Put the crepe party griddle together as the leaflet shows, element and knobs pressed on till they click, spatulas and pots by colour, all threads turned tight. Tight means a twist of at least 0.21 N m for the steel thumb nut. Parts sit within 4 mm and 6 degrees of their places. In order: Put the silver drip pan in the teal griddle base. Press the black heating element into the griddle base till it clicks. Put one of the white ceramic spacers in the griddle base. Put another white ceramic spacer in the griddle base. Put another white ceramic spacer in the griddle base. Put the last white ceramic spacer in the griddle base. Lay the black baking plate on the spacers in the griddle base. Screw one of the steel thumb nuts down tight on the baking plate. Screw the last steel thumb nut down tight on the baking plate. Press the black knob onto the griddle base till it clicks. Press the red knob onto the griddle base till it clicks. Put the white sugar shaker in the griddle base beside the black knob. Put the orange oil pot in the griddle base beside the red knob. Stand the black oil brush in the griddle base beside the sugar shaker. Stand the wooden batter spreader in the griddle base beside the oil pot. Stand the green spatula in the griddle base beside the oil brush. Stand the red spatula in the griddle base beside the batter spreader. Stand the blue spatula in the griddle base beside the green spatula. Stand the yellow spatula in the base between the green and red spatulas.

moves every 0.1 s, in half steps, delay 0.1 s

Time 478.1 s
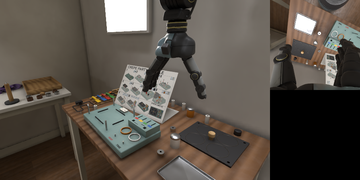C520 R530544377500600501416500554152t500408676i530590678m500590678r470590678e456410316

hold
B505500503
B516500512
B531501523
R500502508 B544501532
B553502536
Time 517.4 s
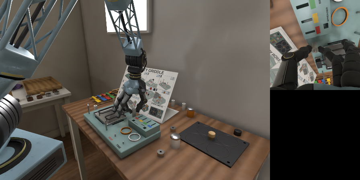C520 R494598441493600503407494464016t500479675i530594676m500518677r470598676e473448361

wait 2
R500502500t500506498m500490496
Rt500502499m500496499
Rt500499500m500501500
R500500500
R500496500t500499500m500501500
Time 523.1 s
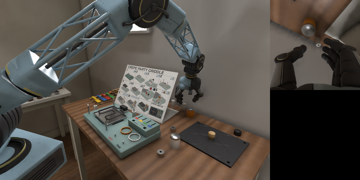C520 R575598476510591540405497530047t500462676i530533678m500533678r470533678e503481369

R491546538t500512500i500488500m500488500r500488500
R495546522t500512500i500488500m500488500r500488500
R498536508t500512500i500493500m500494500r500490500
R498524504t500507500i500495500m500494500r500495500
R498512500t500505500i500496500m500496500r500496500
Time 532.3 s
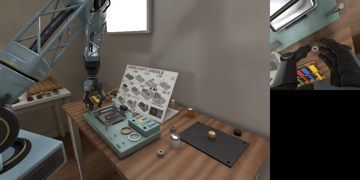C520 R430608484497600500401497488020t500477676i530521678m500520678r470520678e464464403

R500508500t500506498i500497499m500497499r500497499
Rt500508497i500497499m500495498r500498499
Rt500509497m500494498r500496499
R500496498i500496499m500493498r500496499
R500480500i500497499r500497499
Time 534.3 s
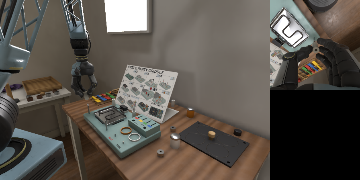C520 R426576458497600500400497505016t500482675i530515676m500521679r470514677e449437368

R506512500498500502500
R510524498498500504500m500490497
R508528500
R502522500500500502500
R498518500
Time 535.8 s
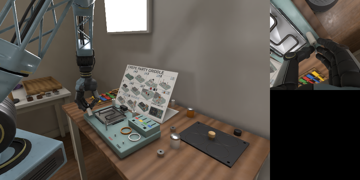C520 R427599458495600499400495505005t500488673i530514676m500515677r470514677e458447382

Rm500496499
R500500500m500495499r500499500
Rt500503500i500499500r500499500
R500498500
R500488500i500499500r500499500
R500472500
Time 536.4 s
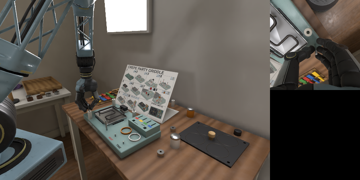C520 R427597458495600499400495506005t500488674i530512676m500515678r470512676e458447382

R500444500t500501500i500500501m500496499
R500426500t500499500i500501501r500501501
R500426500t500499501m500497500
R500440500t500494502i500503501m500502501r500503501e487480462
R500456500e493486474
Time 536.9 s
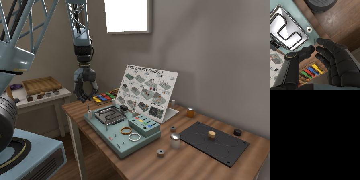C520 R427580458495600500400495505005t500486675i530514677m500513678r470514677e453440371

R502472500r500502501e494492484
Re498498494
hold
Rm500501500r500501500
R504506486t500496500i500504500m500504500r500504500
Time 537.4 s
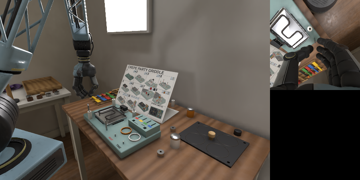C520 R427578458495600499400495505009t500482676i530515678m500515678r470516678e452439369

R511516466502498502500t500492500i500508500m500508500r500507500
R519526448502498506500t500489500i500511500m500510500r500510500
R523534441502498506500t500488500i500512500m500512500r500512500
R519538450502498506500t500488500i500512500m500512500r500512500
R511538466t500488500i500512500m500512500r500512500
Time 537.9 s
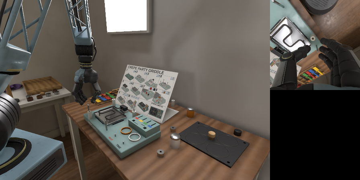C520 R432586445490600501401490504039t500468676i530530678m500530678r470530678e455438362

R506526482t500487500i500512500m500512500r500512500
R502512494
hold
hold
R500510500t500501500i500499500m500499500r500499500
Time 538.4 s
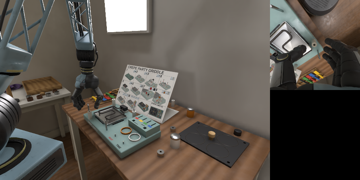C520 R433589444490600501401490504059t500458676i530540678m500540678r470540678e456439362

R500520500498500500500t500505500i500496500m500495500r500495500
R500530502t500509500i500492500m500492500r500491500
R500534502t500511500i500490500m500489500r500489500
R500532500500500498500t500512500i500488500m500488500r500488500
R500526498t500513500i500488500m500488500r500488500
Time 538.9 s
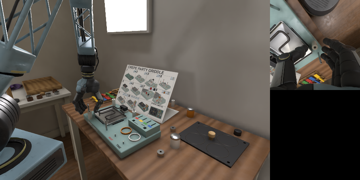C520 R433597444491600500401491504039t500468676i530531678m500530678r470529678e459442369

R500518500t500513500i500488500m500488500r500488500
R500512500t500511500i500489500m500489500r500494500
R500506500t500505500i500495500m500494500r500494500
Rt500501500i500495500m500499500r500496500
R500498500t500503498i500500499m500497498r500498499
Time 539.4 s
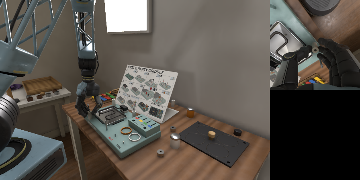C520 R433599444491600500400491504017t500479676i530518678m500519679r470518678e460443371

R500494500t500507497i500499499m500495498r500497499
R500476500t500510496i500498498m500493497r500497498
R500456500i500498499
R498430506r500498499
R494416514i500499500m500491497
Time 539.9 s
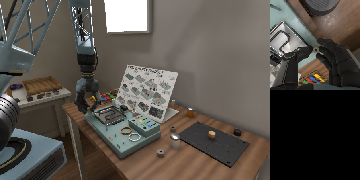C520 R432590444491600500400491504016t500482675i530515676m500521679r470514677e456439364

R487418534t500506498r500499500e479482469
R481432550500500502500
R481460554
R481484544
R487498530
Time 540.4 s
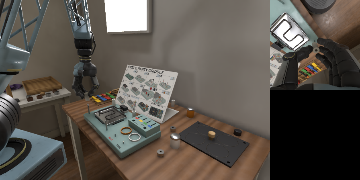C520 R428576455491600500400491504016t500482675i530515676m500521679r470513677e453438364

R494500518
R496500508
hold
hold
hold
R504514500500500506500
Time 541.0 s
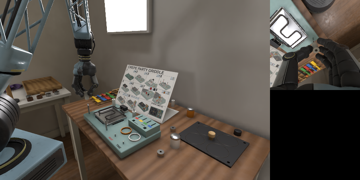C520 R427576458491600500401491504016t500482675i530515676m500521679r470513677e454439366

R508526502500500510500
R508528502500500508500
R502522500500500504500
R498518498
R500514500
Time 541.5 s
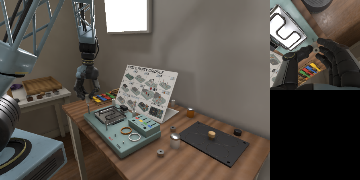C520 R428582458485599500401485504016t500482675i530515676m500521679r470513677e460443369

R500514500
R498518500i500499500m500489497
R500536500
R500552500
R500556500
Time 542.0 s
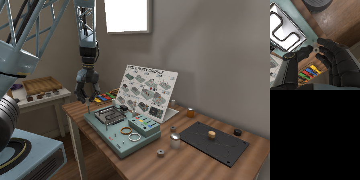C520 R428590458485599500401485504016t500482675i530514676m500521679r470513677e463446374

R500550500
R500536500
R502524498
R500510498
hold
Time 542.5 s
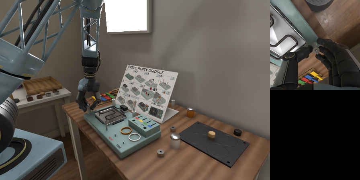C520 R428599458485599500401485504016t500482675i530514676m500521679r470513677e465450380

hold
R502500500t500504499m500491497
R502502500t500502500m500497499
R500500500t500499500m500501500
R500498500i500501500r500501500
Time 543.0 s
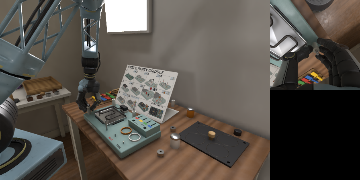C520 R428599458485599500401485504017t500481675i530514676m500522679r470513677e465450380

R500494500t500499500i500502500r500502500
R500490500t500499500m500501500
R500482498t500497500i500504500m500503500r500504500
R500472496t500492500i500508501m500506499r500509501
R498456486502500498500t500489500i500512501m500508499r500513501
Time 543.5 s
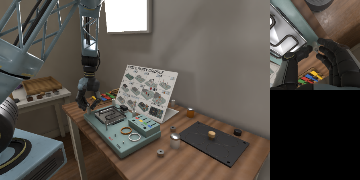C520 R428595458485599500401485504024t500478675i530518677m500525679r470518677e464448377

R503444474506498496500t500487500i500514501m500509499r500515501
R533442465508498496500t500487500i500514501m500510500r500514501e452448427
R571448462508498496500t500489501i500511501r500511501e440448425
R599466470508498496500t500493500m500505500r500507500e465468437
R613486477506498496500i500504500
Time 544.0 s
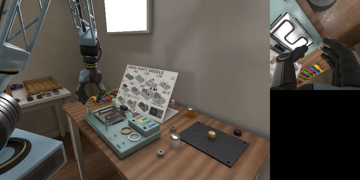C520 R441582449489599507401489501051t500462676i530536678m500537678r470536678e452436359

R622498483506500496500
R622502487506500496500
R620502487506498496500
R620504487506498496500
R622502487506500496500
